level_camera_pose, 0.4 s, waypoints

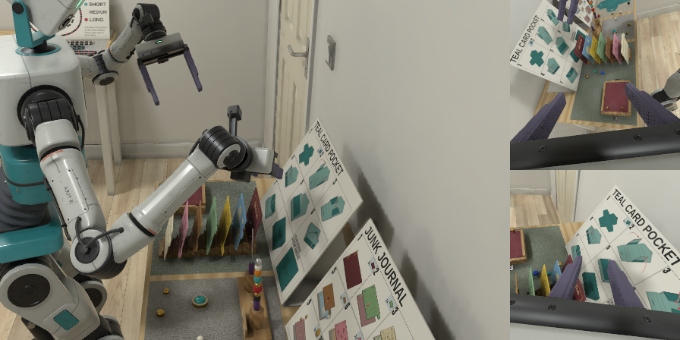R 42 632 1153, 37 59 72, 92 -12 -38, 48. L -197 580 1496, 39 66 -64, -92 22 -33, 112. Base. Camera 865, 1 48 88, 100 -2 0
R511658538537559572592488462048 L451645624539566436408522467112 B500500500

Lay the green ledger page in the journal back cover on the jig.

R507670538503581559599505489017 L459654615553578467415552487112
